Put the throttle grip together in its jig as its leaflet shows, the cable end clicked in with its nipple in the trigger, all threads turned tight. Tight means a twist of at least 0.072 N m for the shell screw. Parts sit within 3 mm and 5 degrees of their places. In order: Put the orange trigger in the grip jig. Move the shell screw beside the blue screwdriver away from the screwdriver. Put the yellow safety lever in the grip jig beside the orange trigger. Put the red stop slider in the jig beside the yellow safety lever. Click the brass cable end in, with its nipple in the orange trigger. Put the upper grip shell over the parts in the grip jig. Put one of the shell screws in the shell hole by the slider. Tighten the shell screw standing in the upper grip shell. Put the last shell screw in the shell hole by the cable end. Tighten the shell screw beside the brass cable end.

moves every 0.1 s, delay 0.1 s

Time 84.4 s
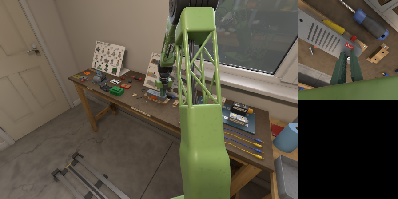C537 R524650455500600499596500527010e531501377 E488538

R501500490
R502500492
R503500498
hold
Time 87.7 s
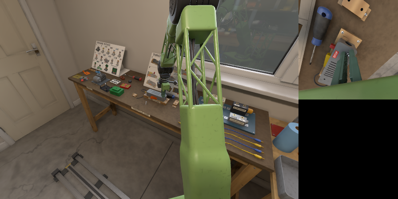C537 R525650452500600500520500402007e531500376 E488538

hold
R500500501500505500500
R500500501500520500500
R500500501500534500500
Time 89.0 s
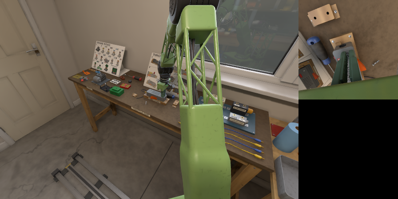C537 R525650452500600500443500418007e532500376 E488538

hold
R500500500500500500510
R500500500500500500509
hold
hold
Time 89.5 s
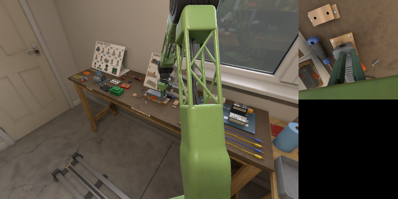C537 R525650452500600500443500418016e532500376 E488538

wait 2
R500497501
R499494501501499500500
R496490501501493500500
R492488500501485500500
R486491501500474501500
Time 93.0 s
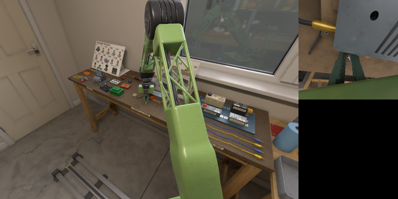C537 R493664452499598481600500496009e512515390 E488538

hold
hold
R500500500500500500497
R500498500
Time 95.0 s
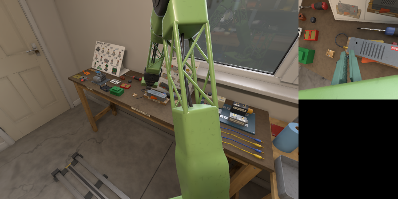C537 R498637468492574566598517493007e517494365 E488538

R508501514523505493500
R508502514523506491500
R509502513523506490500
R508502512522506490500
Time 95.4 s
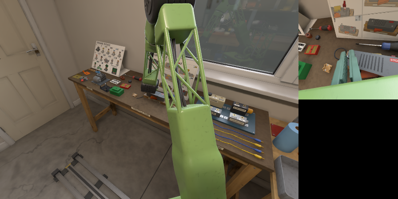C537 R502638474506548587599508489007e511501374 E488538

R507501509518505491500
R504501506513504493500
R502500503507502496500
R501501501503501498500
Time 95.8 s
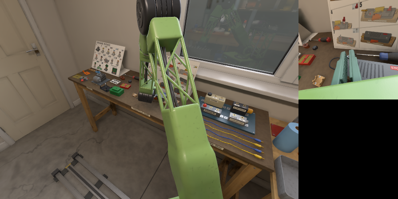C537 R504638477515529594599500484007e505509382 E488538

R501500500
hold
hold
hold
R500502500500500498500
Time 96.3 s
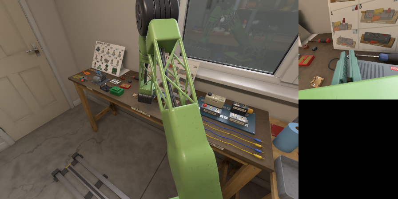C537 R504638477516528595599499484007e505510382 E488538

R500503500
R499505500
R500505500
R500506500
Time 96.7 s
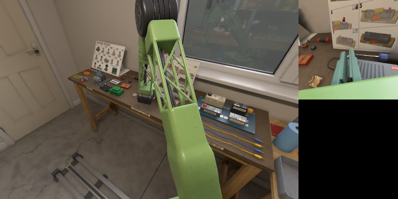C537 R504639477516528595599498484007e504511384 E488538

R500506500
R500506500
R500506500
R500506500
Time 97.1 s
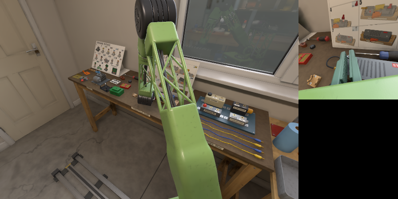C537 R504642477516528595599498484007e503513386 E488538

R500506500
R500506500
R500504500
hold
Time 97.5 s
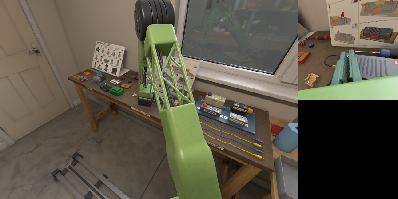C537 R504644477516528595599498484007e503515387 E488538

hold
R500501500499500500508
hold
hold
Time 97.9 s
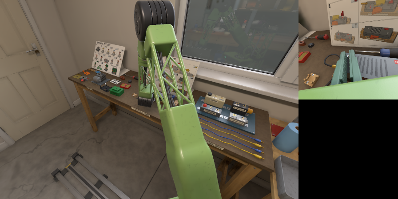C537 R504644477516528594599498484015e503515387 E488538

hold
hold
R499499501499499501500
R499496501496498502500
R499494501489496503500
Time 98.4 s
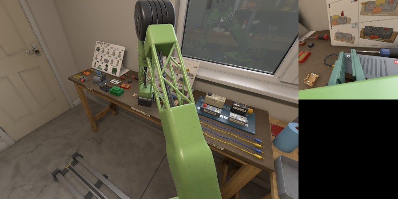C537 R504644477515530594599498485015e504513386 E488538

R497494501482493505500
R497495501479491505500
R497497501478490503500
R497498499478490502500
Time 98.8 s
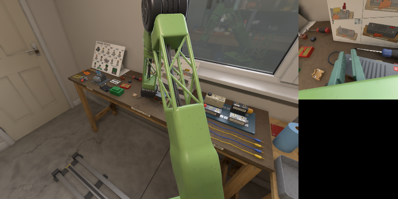C537 R503642478505550587600501493015e511505378 E488538

R497499498477490501500
R498500498477489500500
R498502498478490499500
R499505497480491497500
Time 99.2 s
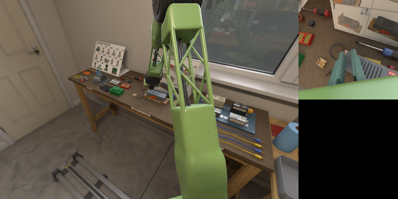C537 R502642477492578562599503510015e520498372 E488538

R499507497480491496500
R500507497479491495500
R500508497477490494500
R501508496476490493500
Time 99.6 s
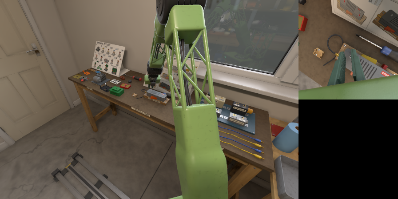C537 R501644476491593535597501522015e521502377 E488538

R502510496477491492500
R502511496480492492500
R502511497486495495500
R501508498493498497500
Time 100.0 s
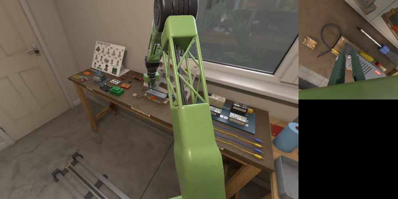C537 R502648474499600504594500535015e519510386 E488538

hold
hold
hold
hold
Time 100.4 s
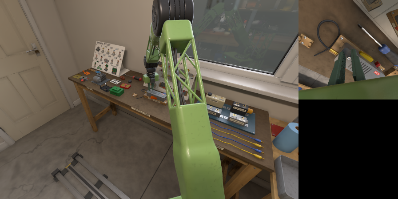C537 R502650474501600500593500536015e518511387 E488538

R500500500500500500495
hold
hold
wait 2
R497500501
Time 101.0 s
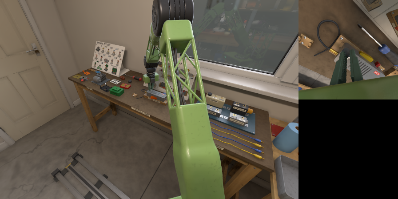C537 R502650474501600500593500536010e518511387 E488538

R496500500
R499501495
R502501489
R503500486
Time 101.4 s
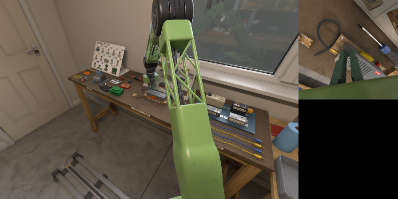C537 R502650472501600500593499536011e518511386 E488538

R504500487
R506500493
R506500501
R502500508
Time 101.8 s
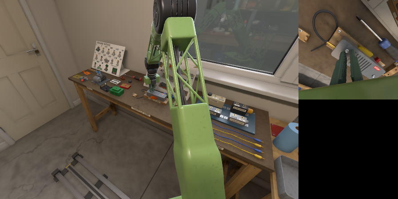C537 R505650469501600500593500536011e520509385 E488538

R498500513
R497500515
R496500512
R495500507
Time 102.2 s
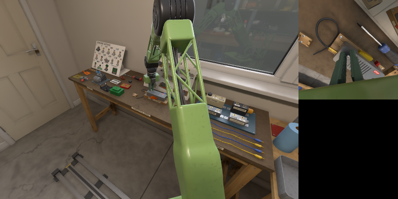C537 R503650474500600499593500536011e519512388 E488538

R495500500
R498500492
R502500488
R503500486
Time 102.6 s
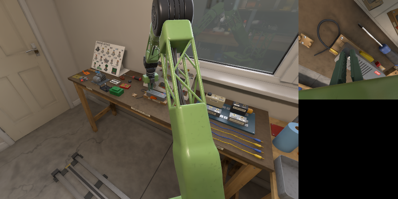C537 R502650472501600500593499536011e518511387 E488538

R504500488
R506500493
R506499501
R503500508
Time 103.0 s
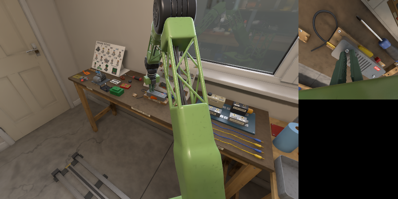C537 R505650469501600500593500536011e520509385 E488538

R498500512
R497500515
R496500513
R495500507
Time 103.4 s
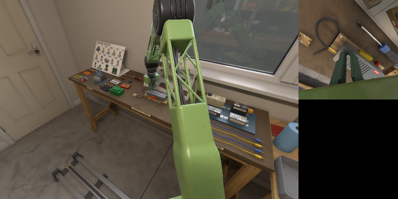C537 R503650474500600499593500536011e519512388 E488538

R495500499
R498500492
R502500489
R503500487
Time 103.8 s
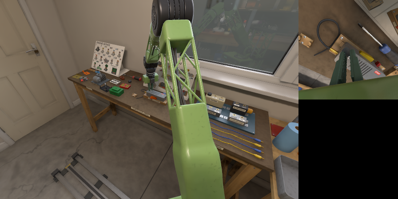C537 R502650472501600500593499536011e518511386 E488538

R504500487
R506500493
R506500501
R502500508
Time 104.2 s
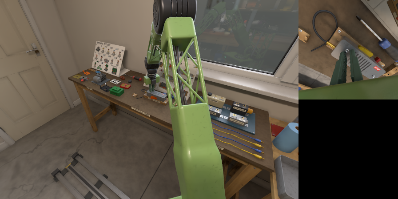C537 R505650469501600500593500536011e520509385 E488538

R498500512
R497500515
R496500513
R495500507
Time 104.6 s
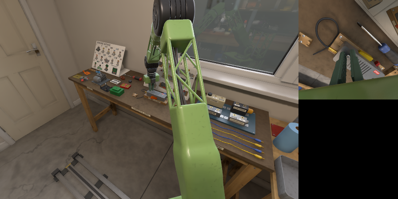C537 R503650474500600499593500536011e519512388 E488538

R495500500
R498500493
R502500488
R504499485
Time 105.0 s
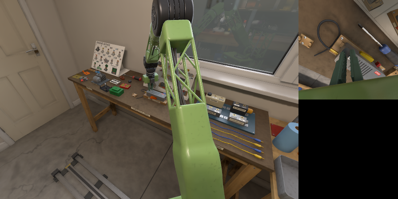C537 R502650473501600500593499536011e518511387 E488538

R504499487
R506500494
R506500502
R501500512
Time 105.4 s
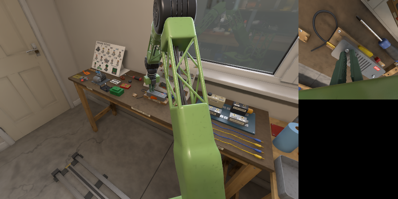C537 R505650470500600500593500536011e520509385 E488538

R496500518
R497501514
hold
hold
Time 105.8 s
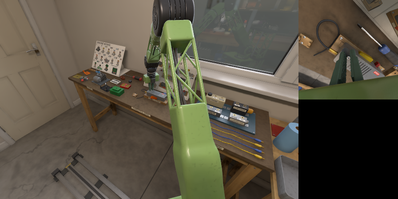C537 R503650474500600499593500536011e519512388 E488538

hold
R498500502
R494500501
R497500496
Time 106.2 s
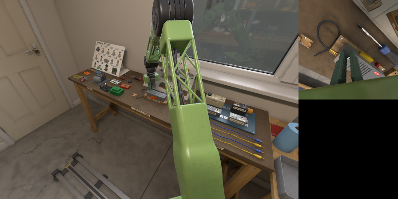C537 R502650474500600500594500535011e518512388 E488538

R502499490
R504499486
R504500487
R506500492
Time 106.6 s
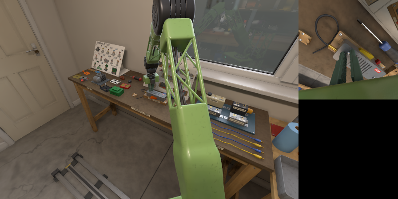C537 R503650470501600500593499536011e519509385 E488538

R506500500
R503500507
R499500512
R497500515
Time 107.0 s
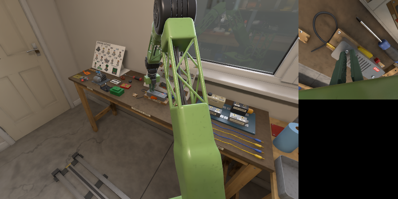C537 R504650471500600500593500536011e519510386 E488538

R497500514
R495500508
R494500501
R498500494
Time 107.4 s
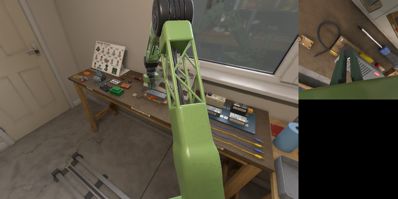C537 R502650474500600500593500536011e518512388 E488538

R502500489
R503499486
R504499487
R506500492
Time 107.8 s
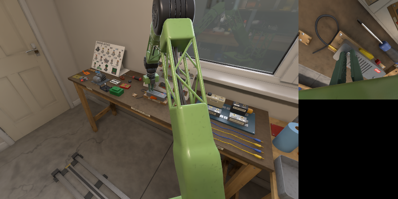C537 R503650470501600500593499536011e519509385 E488538

R507500499
R503500507
R498500512
R497500515
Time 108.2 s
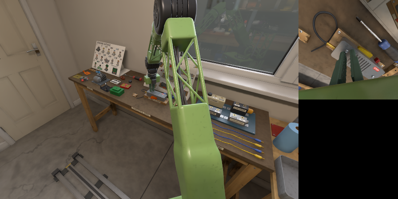C537 R504650471500600499593500536011e519510386 E488538

R497500514
R495500508
R494500501
R498500494
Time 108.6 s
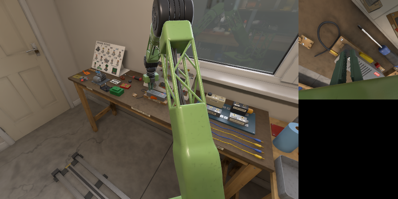C537 R502650474500600500593500536011e518512388 E488538

R502500489
R503500486
R504500487
R506500492
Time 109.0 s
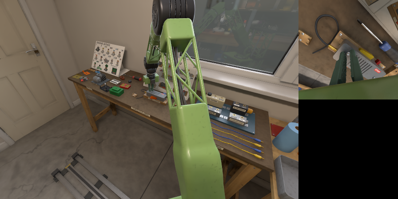C537 R503650470501600500593499536011e519509385 E488538

R507499499
R503500507
R498500512
R497500515
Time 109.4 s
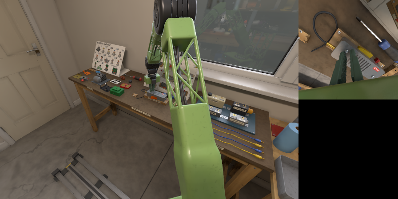C537 R504650471500600499593500536011e519510386 E488538

R497500514
R495500508
R494500501
R497500494
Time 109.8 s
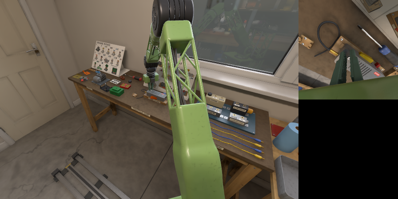C537 R502650474500600500593500536011e518512388 E488538

R502500489
R504500486
R504500486
R505500492
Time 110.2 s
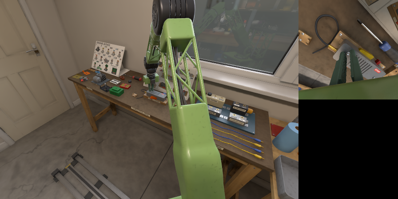C537 R503650470501600500593499536011e519509385 E488538

R506499500
R502500511
R497500517
R498501514
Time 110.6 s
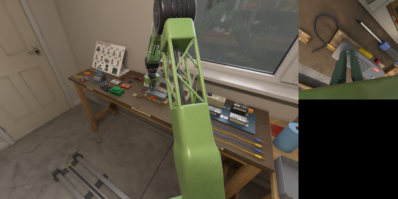C537 R504650472500600499593500536011e519511387 E488538

R500500507
R502500503501500500500
hold
hold
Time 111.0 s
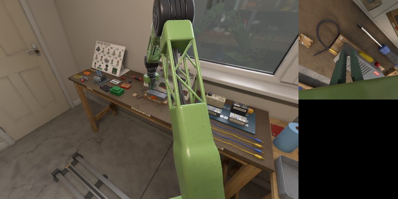C537 R503650474500600499593501535011e519511388 E488538

R498500502
R494500501
R497500496
R502500490
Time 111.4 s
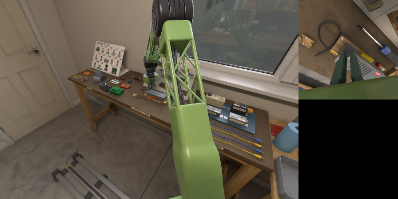C537 R502650473500600500593500536011e518511387 E488538

R504500487
R504499487
R506499492
R507500499
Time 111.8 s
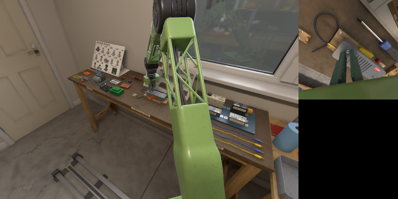C537 R504650469500600500593500536010e519509385 E488538

R503501507
R498501511
R496501510
R495501509501501500489
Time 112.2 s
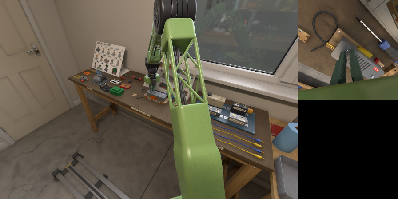C537 R504650471500600499593500536010e519510386 E488538

hold
hold
hold
R500500501
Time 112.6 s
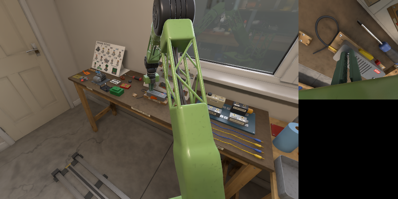C537 R503650472500600499594500535007e519511387 E488538

hold
R500500501501502500500
R500500501501516500500
R500500501500532500500
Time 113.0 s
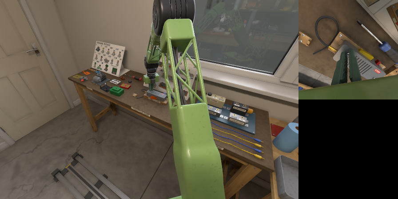C537 R503650472500600500596500526007e519510387 E488538

R500500501500540500500
R500500501500542500500
R500500500500541500500
R500500500500541500500
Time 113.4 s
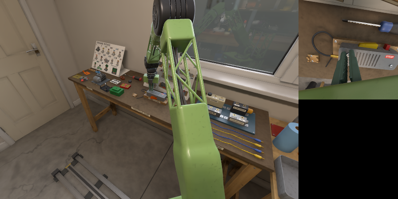C537 R503650472500600500595500467007e519511387 E488538

R500500500500541500500
R500500500500541500500
R500500500500541500500
R500500500500541499500
